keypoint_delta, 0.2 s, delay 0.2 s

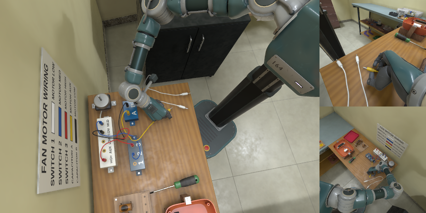R 75 837 282, 40 86 31, 62 0 -79, 10, tips 17 29 106, 18 65 108, 6 43 74, -10 40 66, -21 39 60. Base. Camera 865, 5 94 33, 100 -6 0

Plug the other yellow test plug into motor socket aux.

R499514498499498508506498501t500500500i500500500m500500500r500500500l500500500
